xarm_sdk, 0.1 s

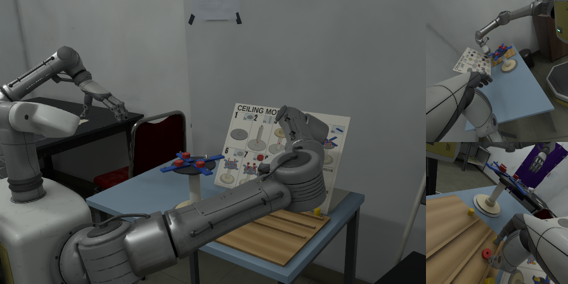R 692 -151 59, 1 1 -100, -28 96 1, 15, tips 15 28 134, 17 72 135, 7 47 80, -11 43 71. L 510 449 234, 0 0 -100, -36 93 0, 104, tips 6 35 118, 25 -136 118, 7 -137 118, -12 -138 114. Base. Camera -252 -830 611, 68 66 -31, 68 -73 -5
right.set_servo_cartesian([691.8, -151.2, 58.8, 179.5, 0.5, -164.0])
right.set_gripper_position(125)
right.move_thumb(14.9, 28.3, 133.7)
right.move_index(17.0, 72.0, 134.9)
right.move_middle(6.5, 47.3, 79.9)
right.move_ring(-10.7, 43.5, 71.1)
left.set_servo_cartesian([509.9, 448.7, 234.4, -179.8, -0.2, -159.0])
left.set_gripper_position(850)
left.move_thumb(6.1, 35.2, 117.5)
left.move_index(24.5, -136.1, 117.8)
left.move_middle(6.7, -136.8, 118.3)
left.move_ring(-11.6, -137.6, 114.0)
base.move(0.0, 0.0, 0.0)

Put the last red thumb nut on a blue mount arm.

right.set_servo_cartesian([690.8, -151.2, 51.0, 179.8, 0.0, -160.0])
right.set_gripper_position(161)
right.move_thumb(14.6, 25.5, 133.8)
right.move_index(16.5, 76.2, 134.9)
right.move_middle(6.4, 47.6, 79.9)
right.move_ring(-10.9, 43.5, 71.3)
left.set_servo_cartesian([509.6, 448.6, 234.6, -179.9, -0.2, -159.0])
left.move_thumb(5.8, 35.1, 117.5)
left.move_middle(6.6, -136.9, 118.2)
left.move_ring(-11.6, -137.6, 114.1)
